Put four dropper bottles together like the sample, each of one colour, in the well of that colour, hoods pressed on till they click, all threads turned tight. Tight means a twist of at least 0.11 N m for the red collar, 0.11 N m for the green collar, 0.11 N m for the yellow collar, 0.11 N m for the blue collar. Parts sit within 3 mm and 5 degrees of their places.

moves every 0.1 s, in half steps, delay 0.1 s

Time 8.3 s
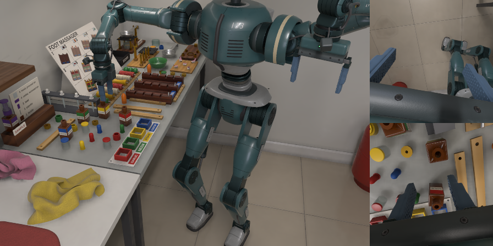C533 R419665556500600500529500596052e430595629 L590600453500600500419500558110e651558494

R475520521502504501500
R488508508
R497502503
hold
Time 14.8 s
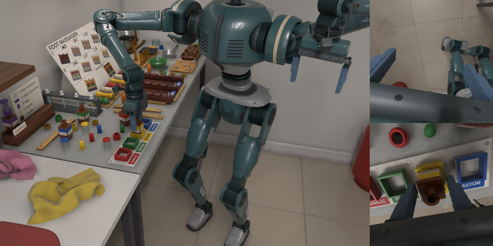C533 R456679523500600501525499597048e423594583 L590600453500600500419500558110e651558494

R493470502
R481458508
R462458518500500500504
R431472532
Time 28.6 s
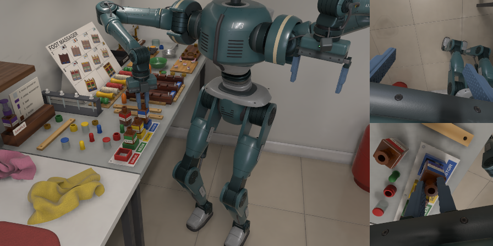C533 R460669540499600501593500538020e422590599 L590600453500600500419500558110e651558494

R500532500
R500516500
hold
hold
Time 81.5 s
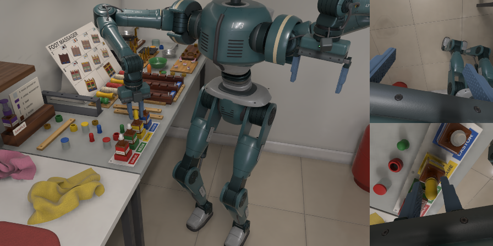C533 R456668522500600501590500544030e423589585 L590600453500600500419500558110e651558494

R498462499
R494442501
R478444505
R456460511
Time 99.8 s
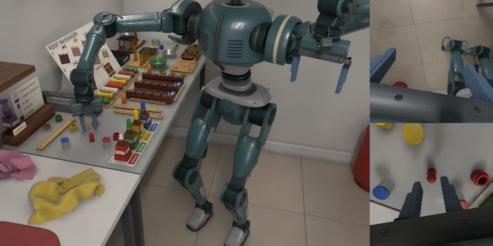C533 R412680515499600501590500544030e423598583 L590600453500600500419500558110e651559494

R500534500
R500534500
R500534500
R500524500
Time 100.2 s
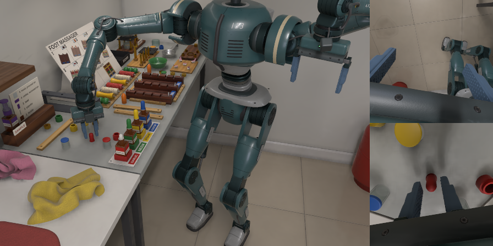C533 R412688515500600501590500544030e423602582 L590600453500600500419500558110e651559494

R500514500
hold
R500502500
R500500500500500500483
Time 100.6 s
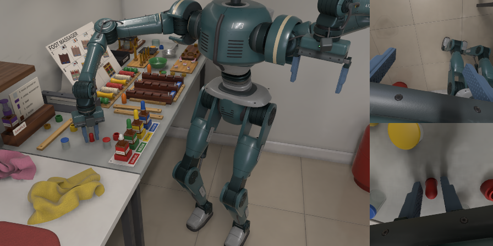C533 R411690515499600501590500544030e423602581 L590600453500600500419500558110e651559494

hold
hold
hold
R500498500
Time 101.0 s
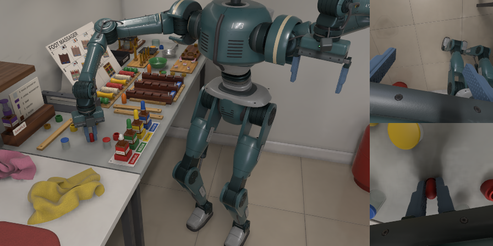C533 R412690515499600501590500544015e423602581 L590600453500600500419500558110e651559494

R500488500
R500474500
R500450500
R501428498
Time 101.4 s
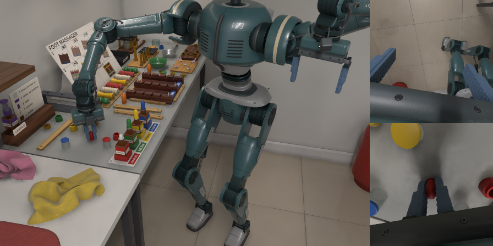C533 R411686515499600501590500544014e423600583 L590600453500600500419500558110e651559494

R503416497e497458516 Le502500501
R509416492
R530428475
R554446458
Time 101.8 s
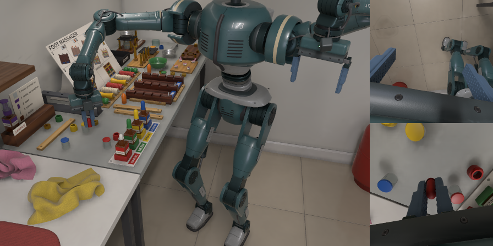C533 R413669514499600501590500544014e422592584 L590600453500600500419500558110e651558494

R572466442
R577482436
R581492434
R581496434e522492431
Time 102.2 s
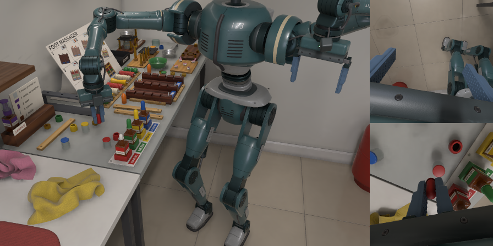C533 R428662502499600501590500544014e425590572 L590600453500600500419500558110e651558494

R576496440e524492435
R565496447e524494445
R546500462
R528500478
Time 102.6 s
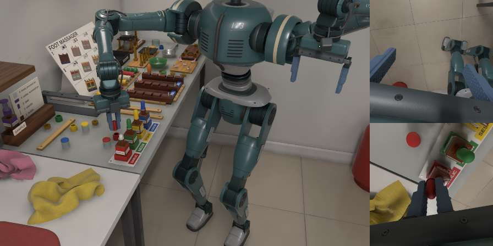C533 R444661490499600501590500544014e430589560 L590600453500600500419500558110e651558494

R513500490
hold
hold
hold
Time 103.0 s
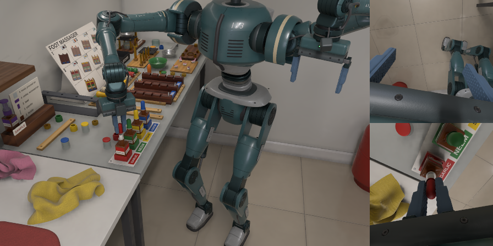C533 R446662488499600501590500544014e431589558 L590600453500600500419500558110e651558494

hold
R499508502
R497514500
R497516500
R500512500
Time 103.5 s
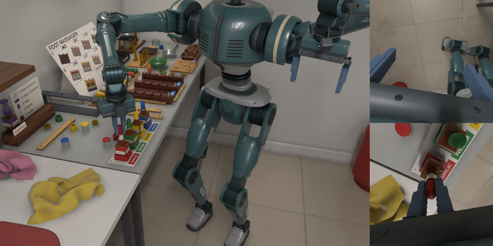C533 R446664488499600501590500544014e431590558 L590600453500600500419500558110e651558494

R500508500
R500506500
R500506500
R500508500
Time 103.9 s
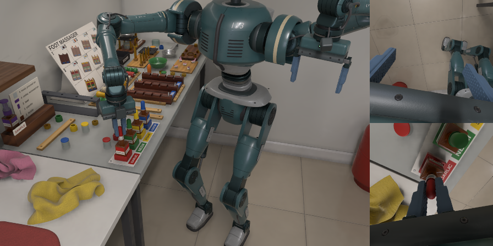C533 R446665488499600501590500544015e431591558 L590600453500600500419500558110e651558494

R500510500
hold
R498508499
R500506500
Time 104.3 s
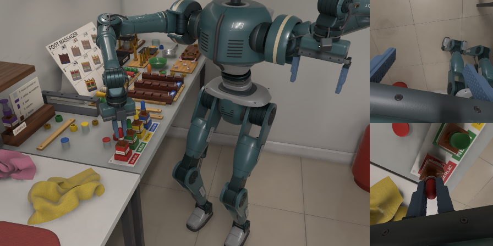C533 R446667488499600501590500544016e431592558 L590600453500600500419500558110e651558494

R500510500
R500512500498500499497
hold
R500504500500500500500
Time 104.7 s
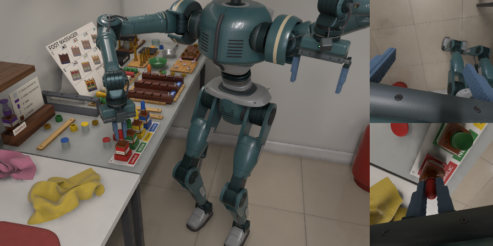C533 R446668488500600500590500544016e431593558 L590600453500600500419500558110e651558494

hold
hold
hold
hold
R500500500
hold
hold
hold
R500500500500500500514
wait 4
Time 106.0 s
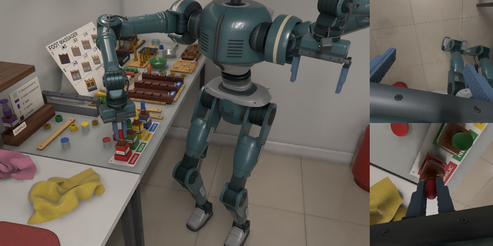C533 R446668488499600501590500544020e431592558 L590600453500600500419500558110e651558494

hold
R500496500500498500500
R500488500500494500500
R499472502500490500500
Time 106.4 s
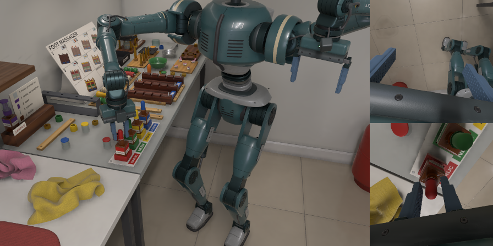C533 R446668488499600501589500545030e431592558 L590600453500600500419500558110e651558494

R493452505500484500500
R482442516500478500500
R461452533500472500500
R440470549500470500513
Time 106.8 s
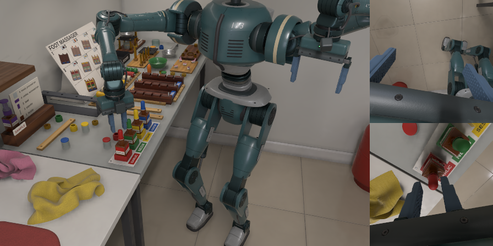C533 R443657490499600501582500557030e429587563 L590600453500600500419500558110e651558494

R427490562500468500500
R421504567500466500500
R421512567501466498500
R421516567501466498500
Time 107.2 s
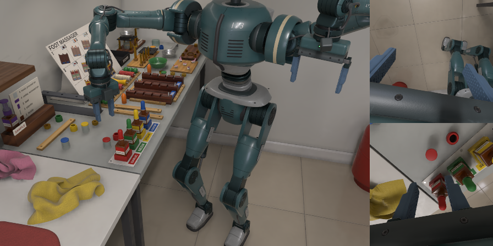C533 R427656503500600500566500575043e424589579 L590600453500600500419500558110e651558494

R419516566502466501500e491504559
R419514566502466501500
R421512567500464500500
R421516567500464500500
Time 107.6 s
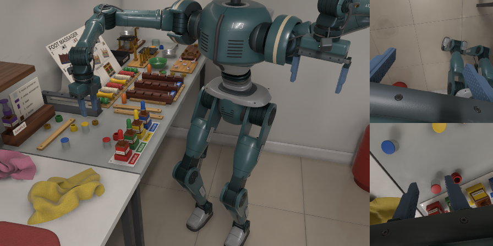C533 R410659517500600501545499589043e422591591 L590600453500600500419500558110e651559494

R421516567500466500500
R421514567502466501500
R421514567502466501500
R422516566500464500500
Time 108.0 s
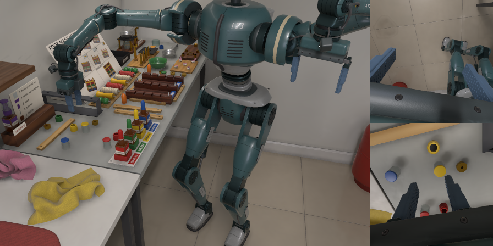C533 R393662532500600501521499598043e422593600 L590600453500600500419500558110e651559494

R422518566500464500500e502506517
R422524566500466500500e501506508
R426532561499466502500
R437548552502466501500
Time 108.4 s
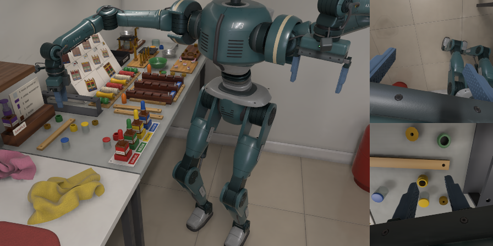C533 R376667546501600500496500600043e422596602 L590600453500600500419500558110e651558494

R457560535502470501500
R478562518500474500500
R492546507500482500500
R498528499500490503500
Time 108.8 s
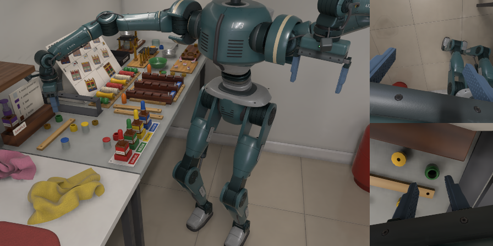C533 R368679553501600501475499597043e422601598 L590600453500600500419500558110e651558494

R501512498
hold
hold
hold
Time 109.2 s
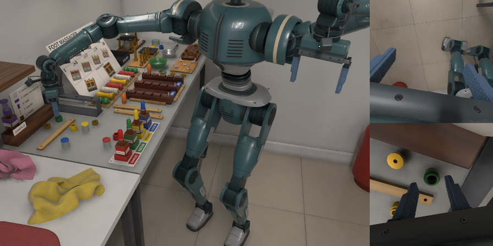C533 R368681553500600501472499596043e422602598 L590600453500600500419500558110e651558494

R499514502
R499528502
R500536500
R501534498
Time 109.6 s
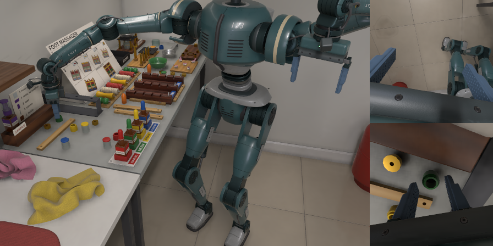C533 R368686553500600501472499596043e422604596 L590600453500600500419500558110e651558494

R502526501
R500514500
R500506500
hold
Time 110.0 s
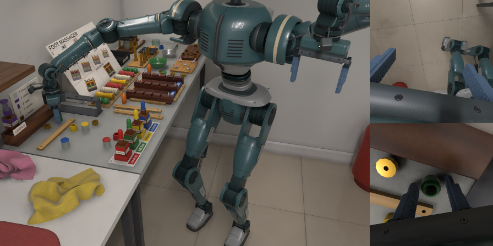C533 R368690553500600501472499596043e422606595 L590600453500600500419500558110e651558494

R500500500
R500500500500500500482
hold
hold
hold
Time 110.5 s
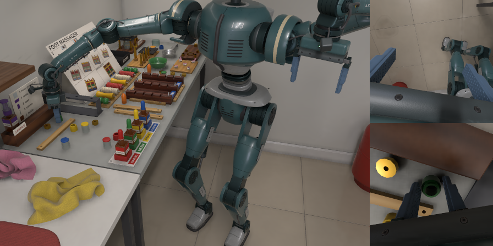C533 R368690553500600501472499596029e422606595 L590600453500600500419500558110e651558494

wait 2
R500498500500500500495
R500488500500498500500
R500472500500494500500
R500446500500488500500
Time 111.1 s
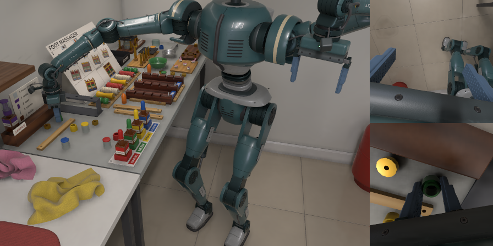C533 R368688553500600501471499596029e422605596 L590600453500600500419500558110e651558494

R500424500501480498500
R500406500501474498500
R503400500500472500500
R512408494500474500500
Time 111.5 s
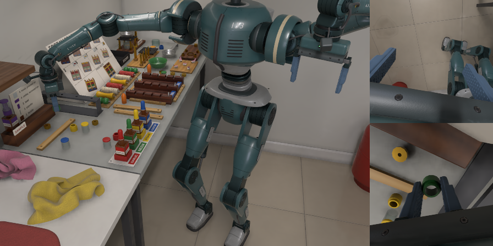C533 R368671553500600501456499590029e422597602 L590600453500600500419500558110e651558494

R525424484500474500500e503466518
R551446469501474498500
R576466456501472498500
R590484449500470500500
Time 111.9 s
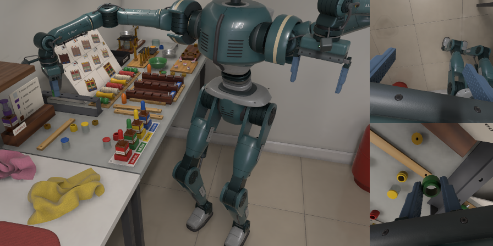C533 R376656548500600501439499580029e423592606 L590600453500600500419500558110e651558494

R591494447498470499500
R592500446500470497500
R593502444500470497500
R593502444500470500500e498492478
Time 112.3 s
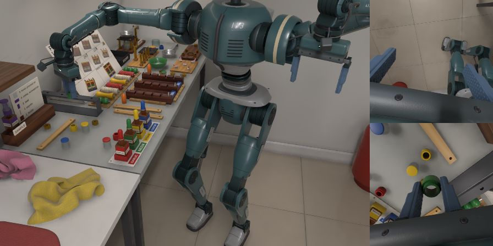C533 R396655537500600501423499564029e422591605 L590600453500600500419500558110e651558494

R594502447500470500500e497492469
R594500447500470497500e497490462
R592502446500470497500
R592502446500470500500
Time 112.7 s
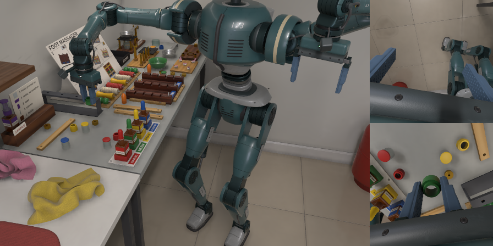C533 R416655525500600501411499545029e422589597 L590600453500600500419500558110e651559494

R593502444500470500500
R593500444500470500500
R592500446498472499500
R584502452500474497500
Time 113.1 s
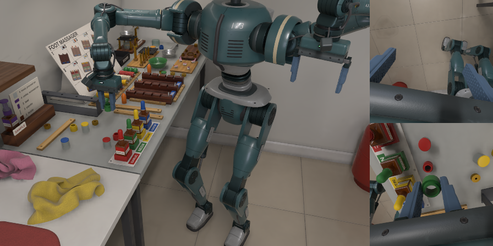C533 R436655513499600501403499523029e423589584 L590600453500600500419500558110e651558494

R574504459501476498500e511494442
R552504470500482500500e511492455
R531506481500488500500
R513506493
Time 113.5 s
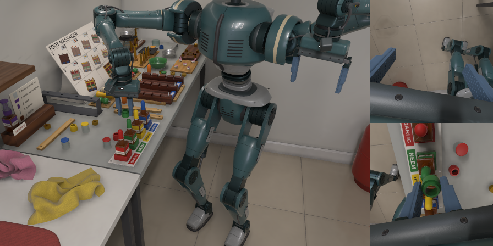C533 R450656506499600501400499508029e425588574 L590600453500600500419500558110e651558494

hold
hold
hold
R497504497
R495510496
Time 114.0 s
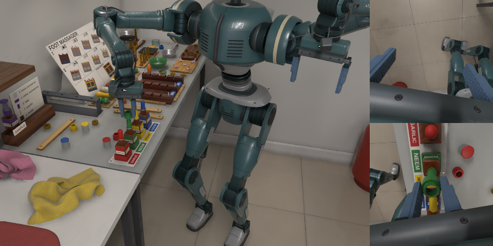C533 R451657505500600501400500507029e425589573 L590600453500600500419500558110e651558494

R497520497
R500528500
R500532500
R500532500
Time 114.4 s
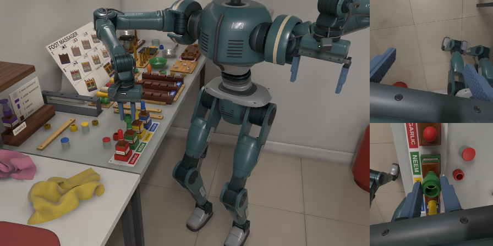C533 R451662505500600502400500507029e425591572 L590600453500600500419500558110e651558494

R500532500
R500530500
R500522500
R500516500500506500500
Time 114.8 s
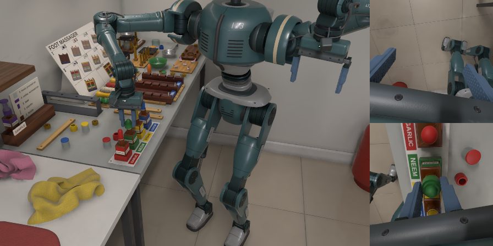C533 R451668505500600501400500507029e425594572 L590600453500600500419500558110e651558494

R499512502500544500500
R499510502500584500500
R499506502499602502500
R500504500499606502500e500500500
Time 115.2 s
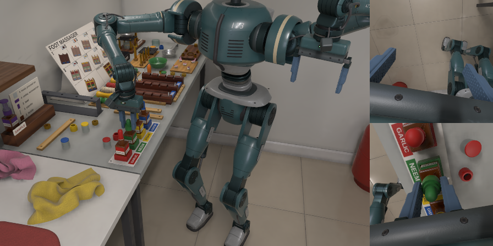C533 R451669505500600501411499546029e425595572 L590600453500600500419500558110e651558494

R500504500500608500500
R500504500498608499500
R500504500498608499500e499500504
R498504499498608499500
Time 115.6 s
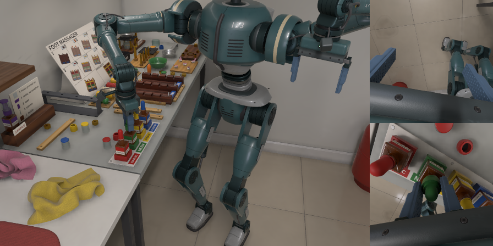C533 R451669505499600501470499595029e425595572 L590600453500600500419500558110e651558494

R500504497500606500500
R500504497499606502500
R498504499497608500500e497502503
R498504499497608500500
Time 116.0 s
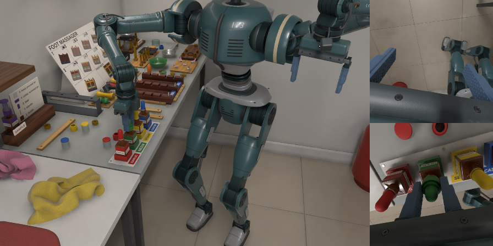C533 R451669505499600502546499589029e425595572 L590600453500600500419500558110e651558494

R500504497497608500500
R500504497499608502500e498500499
R497504497499606502500
R497504497499606502500
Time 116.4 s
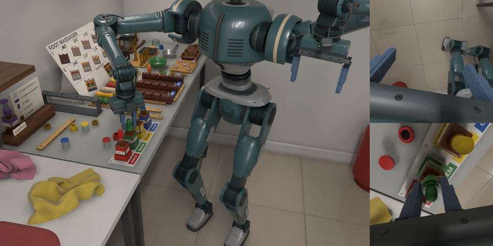C533 R451669505500600501596500529029e425595572 L590600453500600500419500558110e651558494

R498504499499608502500
R498504499499608502500e498500499
R498504499499608502500
R498504499500608500500
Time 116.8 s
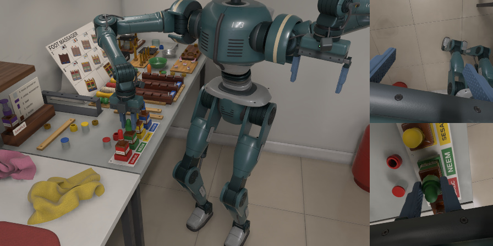C533 R451669505500600501588501452029e425596572 L590600453500600500419500558110e651558494

R498504499500608500500
R498504499499606502500e498498499
R498504499499606502500
R498504499500608500500
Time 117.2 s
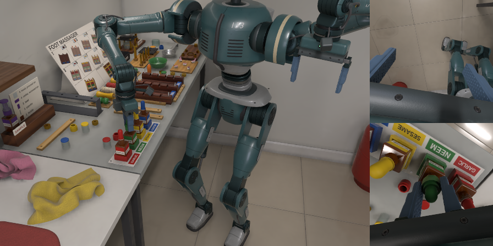C533 R451669505499600501528501404029e425596572 L590600453500600500419500558110e651558494

R498504499500608500500
R498504499499608502500e499498502
R498504499499606502500
R498504499500600500500
